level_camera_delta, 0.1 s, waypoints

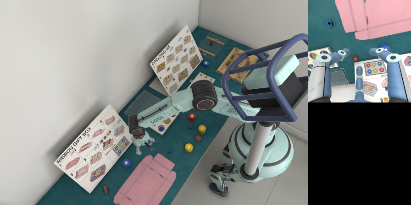R -168 1302 557, 0 100 1, -98 1 -19, 56, tips 0 -36 147, 32 18 147, -31 18 147. Base. Camera 1443, -7 84 54, 100 8 0

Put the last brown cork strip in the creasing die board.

R451500447500492501499t500500500i500500500m500501500 B499500500
